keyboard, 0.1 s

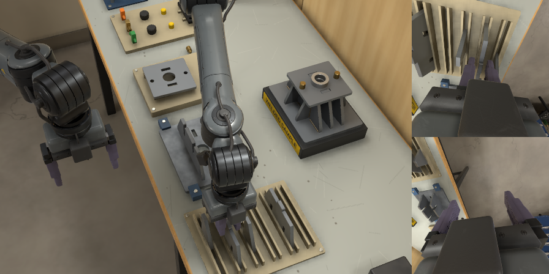R -224 824 593, 0 100 0, -93 0 -37, 94. L 40 998 575, 0 100 0, -93 0 -37, 24. Base. Camera 1070, 0 78 63, 100 1 0

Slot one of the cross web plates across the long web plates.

L> f2
